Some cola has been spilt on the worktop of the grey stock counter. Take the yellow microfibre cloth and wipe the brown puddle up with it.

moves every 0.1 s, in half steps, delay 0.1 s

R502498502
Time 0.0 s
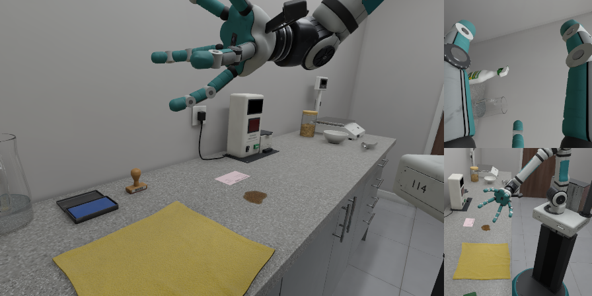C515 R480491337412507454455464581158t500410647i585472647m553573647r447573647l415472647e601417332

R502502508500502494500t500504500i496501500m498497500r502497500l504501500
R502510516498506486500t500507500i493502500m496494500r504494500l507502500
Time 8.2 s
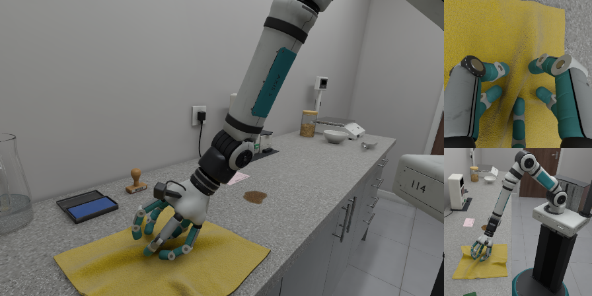C515 R466586359439578485500519598048t500468646i534489646m520528647r484525646l472488645e545445353

R506504500t500504500m497496500r500497501l502503501
R506504502t500504500i495502500m497496500r500496501l502503501
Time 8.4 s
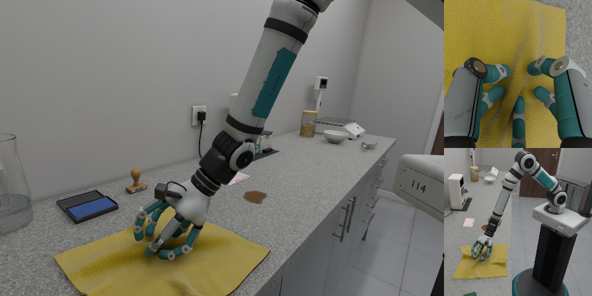C515 R466587359439578485500519598043t500472646i531490646m519526647r485523646l474489645e545445353

R508504502t500504500m497496500r500497501l502503501
R508504502t500505500i495502500m497496500r501496501l502503501
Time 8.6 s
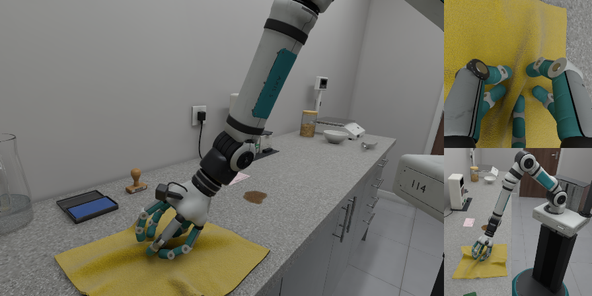C515 R466587359439578485500519598037t500474646i529491646m517524647r487521646l477490646e545446353

R508504502t500505500i496501500m497496500r500497501l502503501
R506504502t500505500i495501500m497496500r500496501l502503501
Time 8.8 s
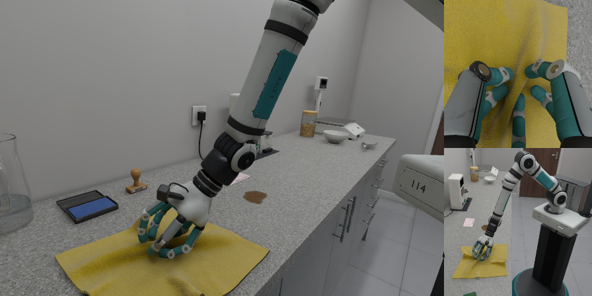C515 R467587360439578485500519598031t500477646i526492646m515521647r489518646l480491646e545446353

R506504500t500504500i496501500m497496500r500497500l502503501
R506504500t500504500i495502500m497496500r501497501l502503501
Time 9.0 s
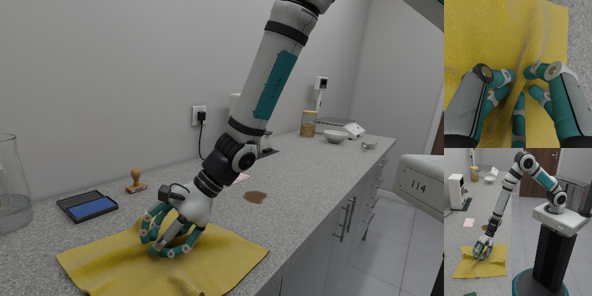C515 R467588360439578485500519598025t500480647i524492646m514519647r490516646l482492646e544446354

R508504502t500504500i496501500m497496500r501497501l502503501
R508504502t500505500i494502500m497496500r501496501l502503501
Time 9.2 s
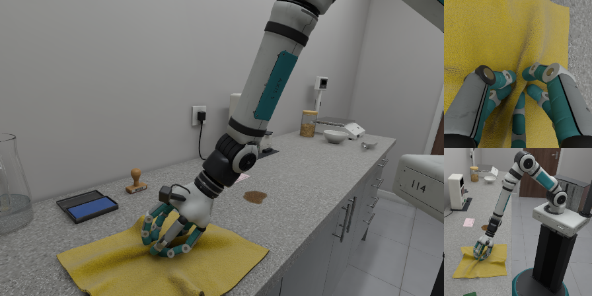C515 R468588360439578485500519598020t500483647i521493647m512517647r492514646l485493646e544446354

R506506502t500505500m497495500r500496501l503503501
R506504500i495502500m497495500r499497500
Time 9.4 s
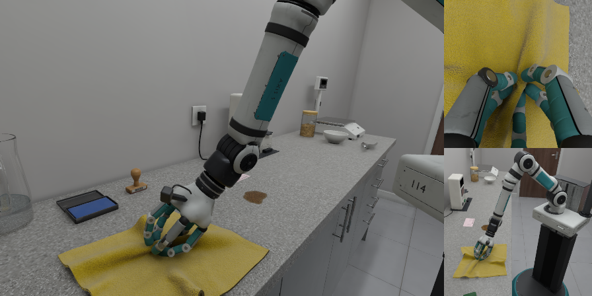C515 R468588360439578485500519598015t500485647i519494647m510515647r494513646l487493646e544446354

Ri494502500
R504504500t500502499i494502498m497497498r499497499l500503499
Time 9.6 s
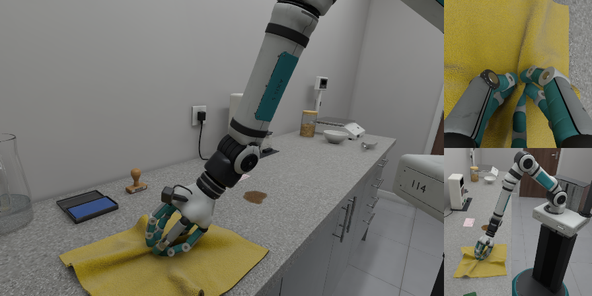C515 R469588360439578485500519598013t500486647i518494648m510513648r495512647l489493647e544446354

Rt500514492i481506488m488484488r508483489l516509489
Rt500524484i468510475m479473474r516472476l529513476
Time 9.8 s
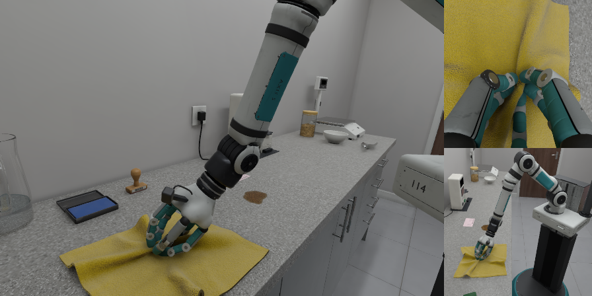C515 R469589360439578485500519598011t500487647i516495648m509512647r496512646l489493646e544446354

Rt500532474i460513460m474465459r522464460l538517461
Ri463514462l538516461
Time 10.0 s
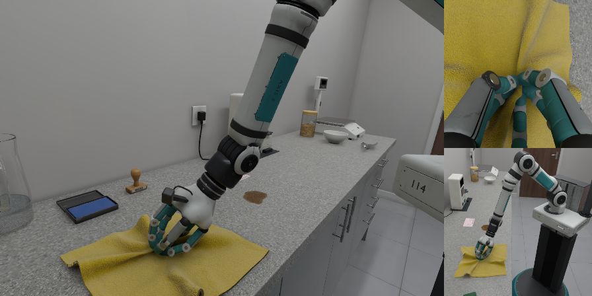C515 R469589360439578485500519598005t500491645i511494645m507509646r497511645l491495645e544446354

Rt500528476i465514464
Rt500528477m475468461
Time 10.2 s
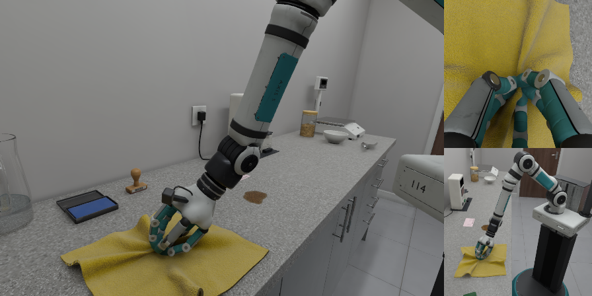C515 R469589360439578485500519598005t500491644i510494644m508509646r498511645l491496644e544446354

hold
hold
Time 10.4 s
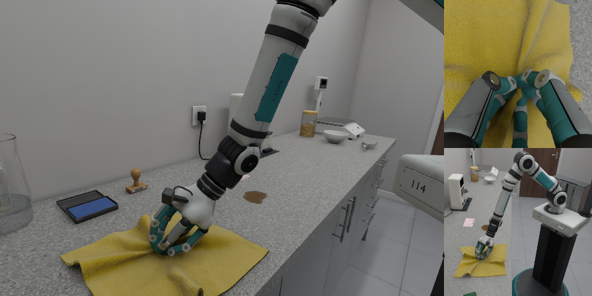C515 R469589360439578485501519598005t500491644i510494644m508508646r498511645l491496644e544446354

R504472502
R508442504
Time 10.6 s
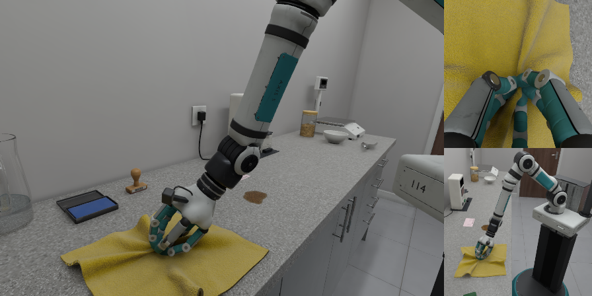C515 R469589360439578485501519598005t500491644i510494644m508508646r498511645l491496644e544446354

R514416508500502500500
R518406509
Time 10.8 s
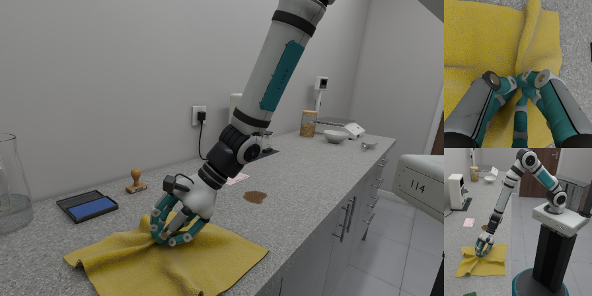C515 R470581361439578485501519598005t500491644i510494644m508508646r498511645l491496644e548442353

R522400515500504500500
R529402519500506498500
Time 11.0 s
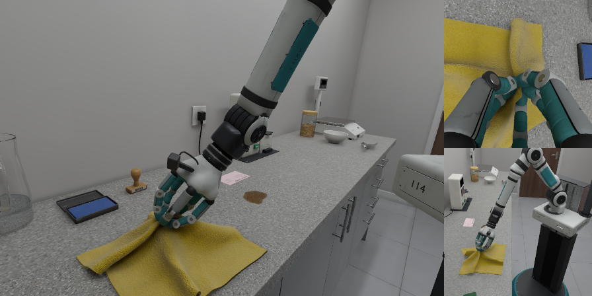C515 R472571362439578486502519598005t500491644i510494644m508508646r498511645l491496644e555436351

R537406523500506498500
R543414529500508498500
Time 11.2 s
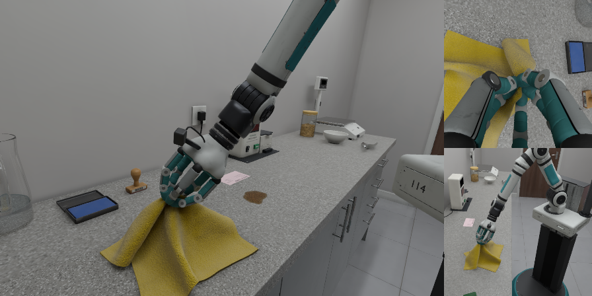C515 R475560364439578488504519598005t500491644i510494644m508508646r498511645l491496644e564429348

R553422538500512498500
R561432542500512498500
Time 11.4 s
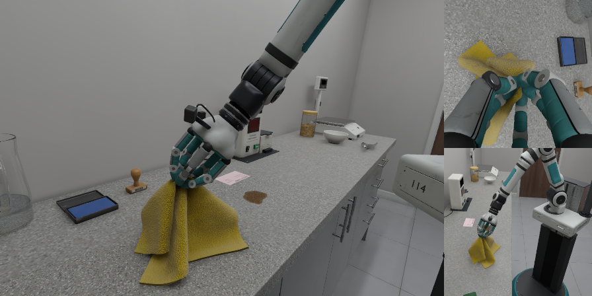C515 R480551367439579490508519598005t500492644i510494644m508508646r498511645l491496644e573424345

R563450542500512498500
R557468538500512498500
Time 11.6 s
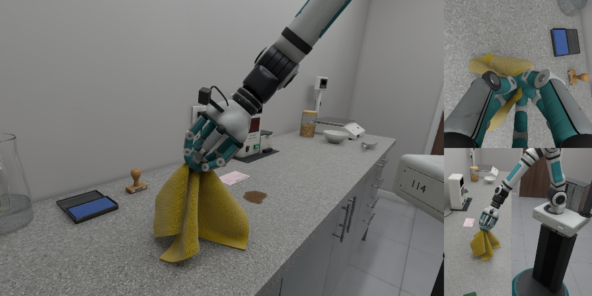C515 R487545372439579493512519597005t500492644i510494644m508508646r499511645l492496644e582421343

R535484525500508498500
hold
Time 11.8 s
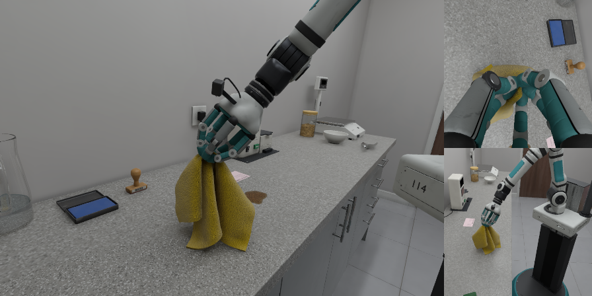C515 R492542376439579495517519597005t500492644i510494644m508508646r499511645l492496644e588419341

R502500500
hold
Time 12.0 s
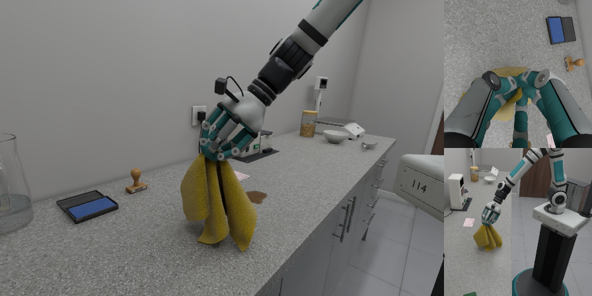C515 R493542376439579495517519597005t500492644i510494644m508508646r499511645l492496644e589419340

hold
hold
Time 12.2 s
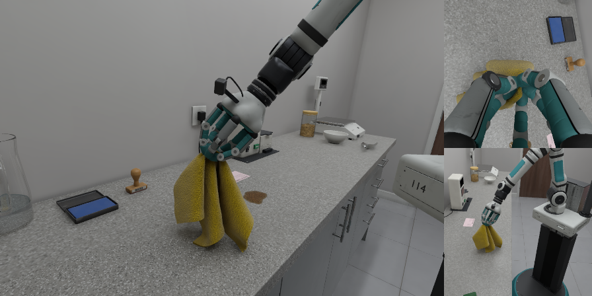C515 R493542376440580495517519597005t500492644i510494644m508508646r499511645l492496644e589419340

hold
hold
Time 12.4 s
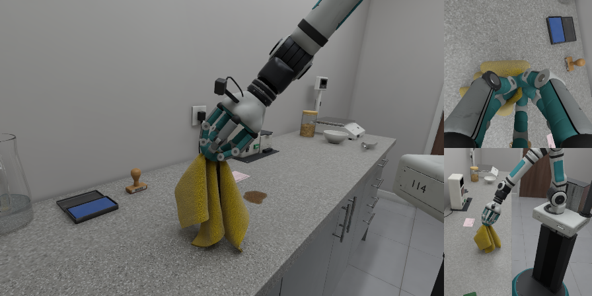C515 R493542376440580495517519597005t500492644i510494644m508508646r499511645l492496644e589419340

hold
hold
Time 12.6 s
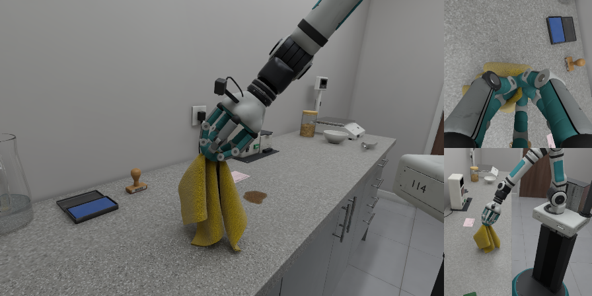C515 R493542376440580495517519597005t500492644i510494644m508508646r499511645l492496644e589419340

hold
hold
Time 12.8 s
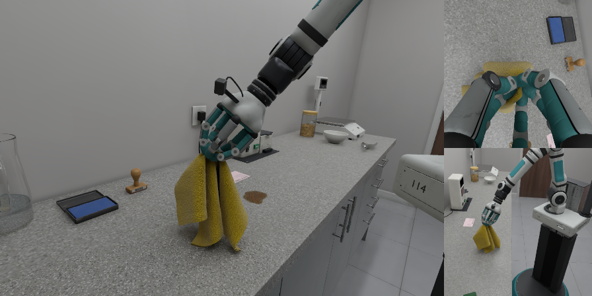C515 R493542376440580495517519597005t500492644i510494644m508508646r499511645l492496644e589419340

hold
hold
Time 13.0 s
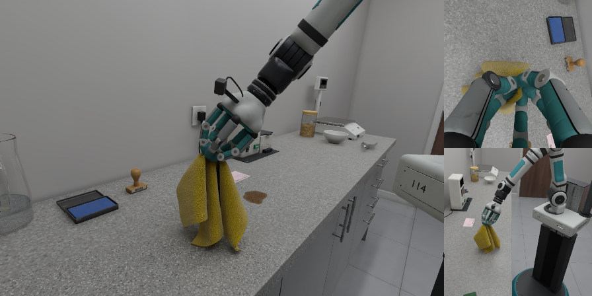C515 R493542376440580495517519597005t500492644i510494644m508508646r499511645l492496644e589419340

hold
hold
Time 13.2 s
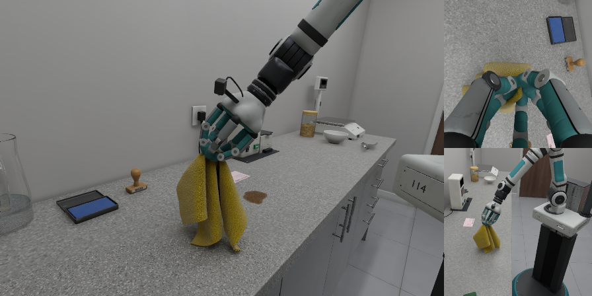C515 R493542376440580495517519597005t500492644i510494644m508508646r499511645l492496644e589419340

hold
hold
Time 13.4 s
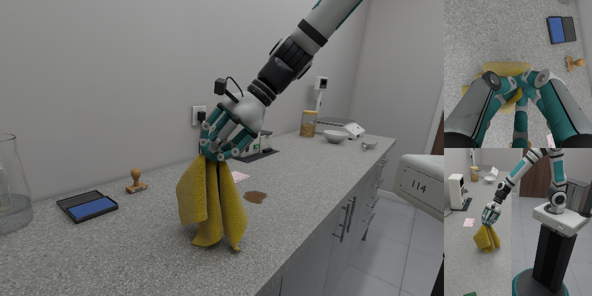C515 R493542376440580495517519597005t500492644i510494644m508508646r499511645l492496644e589419340

hold
hold
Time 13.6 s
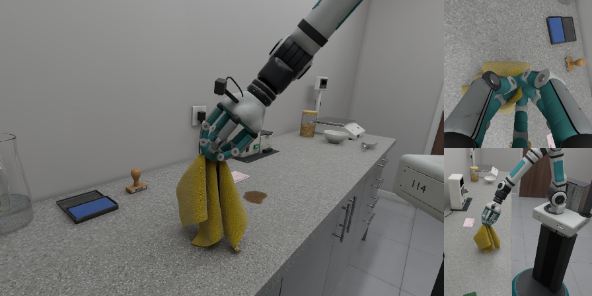C515 R493542376440580495517519597005t500492644i510494644m508508646r499511645l492496644e589419340

hold
hold
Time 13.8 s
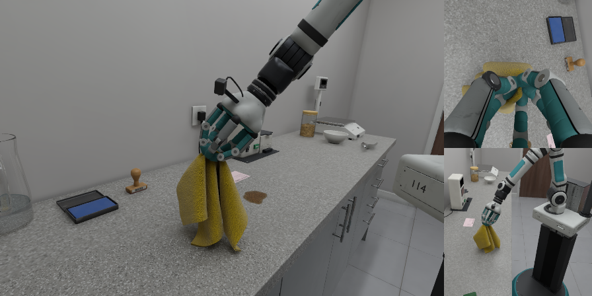C515 R493542376440580495517519597005t500492644i510494644m508508646r499511645l492496644e589419340

hold
hold
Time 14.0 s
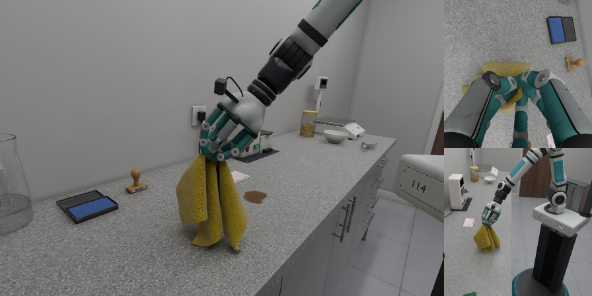C515 R493542376440580495517519597005t500492644i510494644m508508646r499511645l492496644e589419340

hold
hold
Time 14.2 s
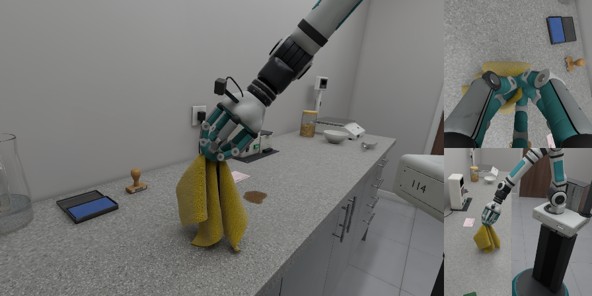C515 R493542376440580495517519597005t500492644i510494644m508508646r499511645l492496644e589419340

hold
R519512529500508500500
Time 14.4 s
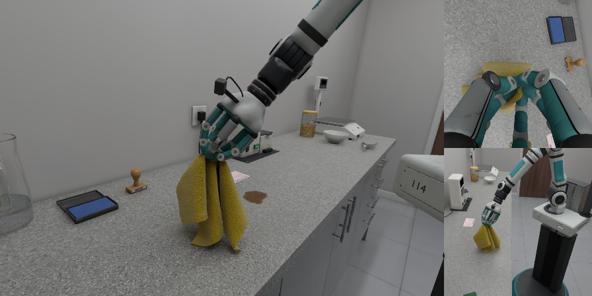C515 R493542376440580495517519597005t500492644i510494644m508508646r499511645l492496644e589419340

R536530555500516500500
R542552569500518500500
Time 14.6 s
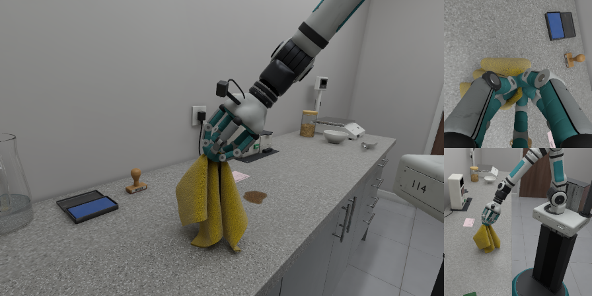C515 R495544380440580498521519596005t500492644i510494644m509508646r499511645l492496644e589419341

R540568567500518500500
R538582563500518500500l537513463
